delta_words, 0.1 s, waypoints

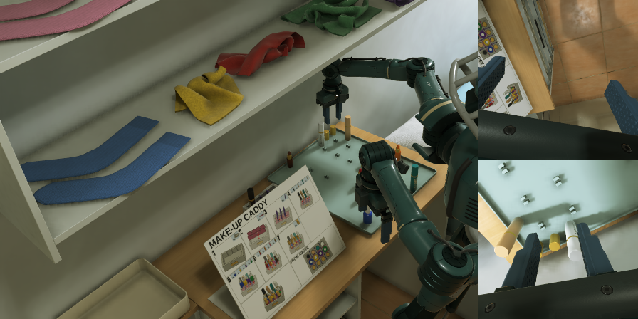R 205 1206 1771, -1 100 0, -87 -1 -49, 40. L 216 1032 1042, 0 100 0, 29 0 -96, 110. Base. Camera 1362, -7 61 79, 99 12 0

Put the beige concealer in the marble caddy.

R right 38 down 2 away 37 tipaway 0 L right 0 B500500500
